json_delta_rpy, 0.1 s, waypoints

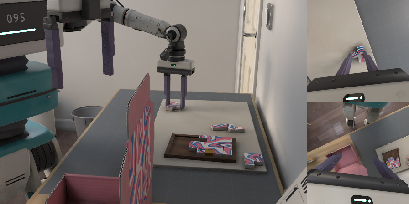R 372 12 282, 0 0 -100, 0 100 0, 128. L 187 585 28, 0 0 -100, -95 -31 0, 46. Base. Camera 1004 -509 491, -61 72 -32, 77 64 0

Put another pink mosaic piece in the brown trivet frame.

{"right": {"position": {"x": -0.1, "y": 0.0, "z": 0.0}}, "left": {"position": {"x": 3.2, "y": -3.8, "z": 10.0}, "rotation": {"roll": 0.1, "pitch": 0.0, "yaw": 0.2}, "grip": 0.32}, "base": {"forward": -0.2, "left": 0.0, "turn_left": 0.0}}
